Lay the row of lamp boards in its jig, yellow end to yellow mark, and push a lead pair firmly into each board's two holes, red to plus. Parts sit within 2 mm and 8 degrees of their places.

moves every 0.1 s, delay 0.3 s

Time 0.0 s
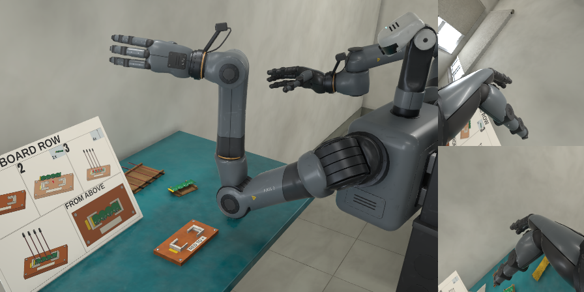C525 R549609600407523472470496595096t517487622i529606624m506607625r482607621e678580622 L457570524427511567568524570096t517513622i529394624m506393625r482393621e520660519

hold
B500500503
B500500511
B500500522
R499500499 L499500498 B500500534
B500500544
B500500553
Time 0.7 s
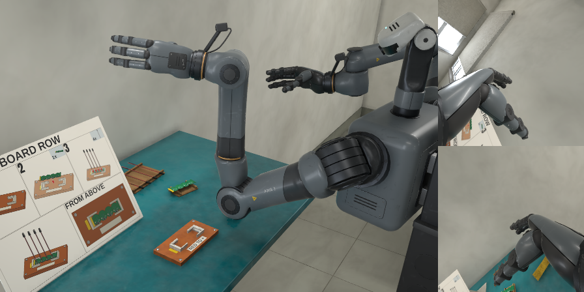C525 R547609598408523469468496595096t517487622i529606623m506607625r482607621e675580623 L457570519425511565566524571096t517513622i529394624m506393625r482393621e520660516

B500500561
L501500499 B500500567
R500500499 B500500573
B500500577
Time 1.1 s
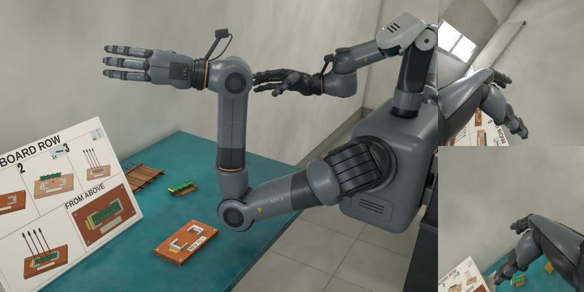C525 R535609585413523456454496589096t517487622i529606623m506607625r482607621e658580630 L458570493416511553554524581096t517513622i529394624m506393625r482393621e522660500

L500500499 B500500580
B500500581
B500500581
B500500579
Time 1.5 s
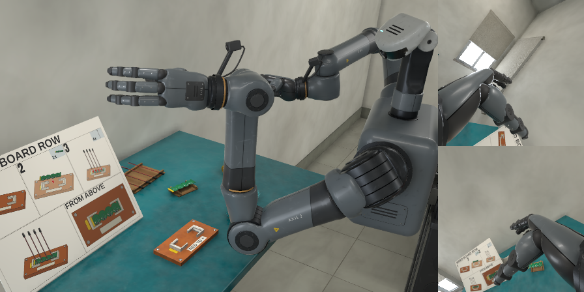C525 R522609563425523438435497576096t517487622i529606623m506607625r482607621e632580634 L468570456406511533535524591096t517513622i529394624m506393625r482393621e528660477

B500500576
B500500571
B500500564
B500500556
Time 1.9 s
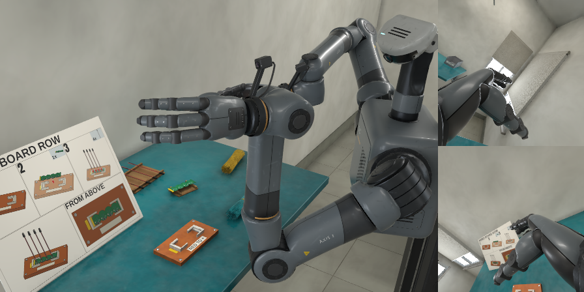C525 R515609540440523424421496561096t517487622i529606623m506607625r482607621e611580633 L484570425401511513515524596096t517513622i529394624m506393625r482393621e536660460

B500500547
B500500538
R500500501 L499500501 B500500527
L499500502 B500500517
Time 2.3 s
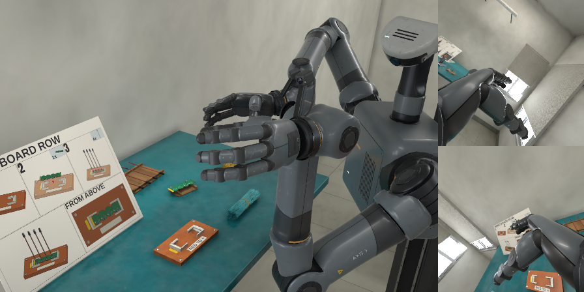C525 R512609519455524414411496545096t517487622i529606623m506607625r482607621e588580628 L503570400401511495497524597096t517513622i529394623m506393625r482393621e549660444

R500500502 L499500502
hold
hold
hold
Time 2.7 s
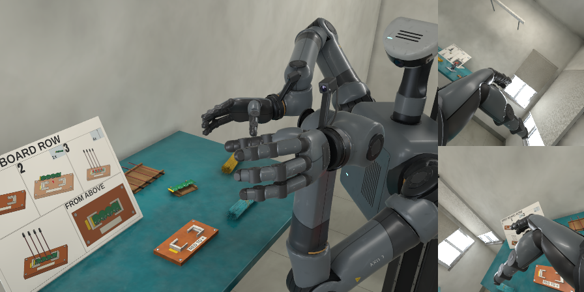C525 R512609511462524411408496539096t517487622i529606623m506607625r482607621e578580625 L512570392401511487490524597096t517513622i529394623m506393625r482393621e556660438

hold
hold
Lm500502500
Lm500519499r501511502
Lm500544486r504542495
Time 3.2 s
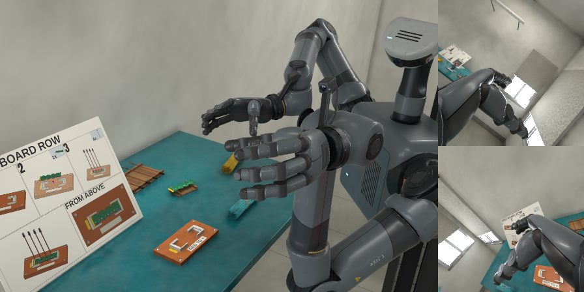C525 R512609512461524411408496539096t517487622i529606623m506607625r482607621e578580625 L511570392401511487490524597096t517513622i529394623m506393625r482393621e556661438

Li500501500m500554464r505563468
Lm500540458r503550450
Lm500517470r501522458
hold
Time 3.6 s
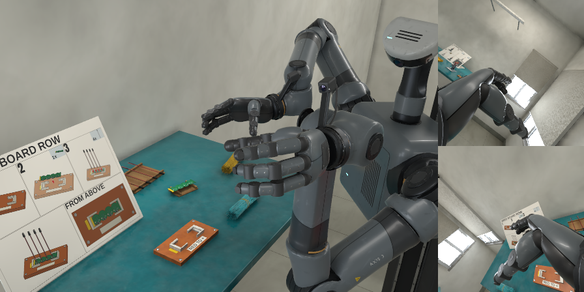C525 R512609512461523411408496539096t517487622i529606623m506607625r482607621e578580625 L511570392401511487490524597080t517513622i529395624m506439609r486439613e556661438

Lm500502494r500501493
Lm500501496r500500495
Rm500498500 Lm500500497r500499496
Rm500481499r501490501
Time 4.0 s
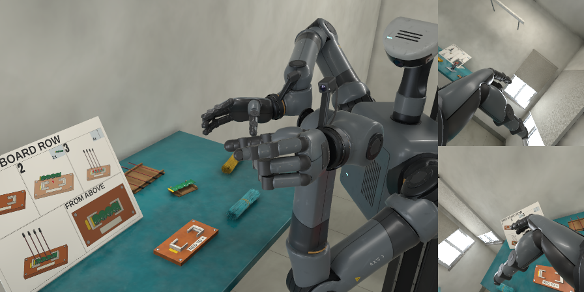C525 R512609512461523411408496539096t517487622i529606623m506607625r482607621e578580625 L511570393401511487490524597071t517513622i529395624m506456578r487461571e556661438

Rm500456486r504458495
Ri500499500m500445464r505437468
Rm500460458r503450449
Rm500483470r501478455
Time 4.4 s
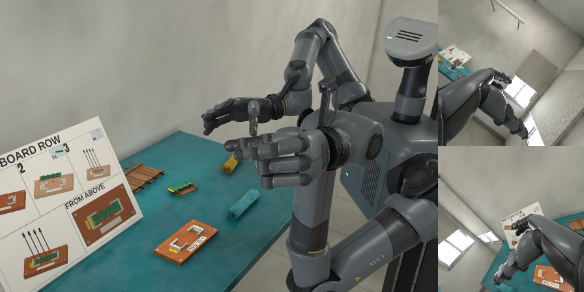C525 R512609512461523411408496539096t517487622i529606623m506594624r483599622e578580625 L511570392401511487490524597071t517513622i529395624m506456575r487460567e556661438

hold
Rm500499494r500500492
Ri500499501m500500495 Li500501501
R490496508496502498500t500506502i499489502m500500497 L490497509496502502500t500494502i499511502
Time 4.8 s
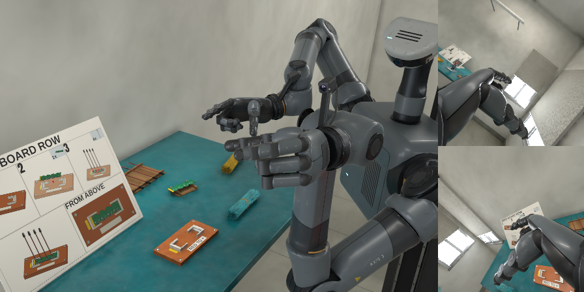C525 R512609512461523411408496539071t517487622i529605624m506544580r487540571e578580625 L511570392401511487490524597071t517513622i529395624m506456575r487460567e556661438

R475489520490504494500t500511502i498484500 L475492522491506504500t500489502i498516500
R466486529485505492500t500512501i499487498 L464489533488508505500t500488501i499513498
R465486532484506492500t500511499i499490492 L463489537486509505500t500489499i499510492
R468487531484505492500t500510494i499489486 L465491538485510505500t500490494i499511486
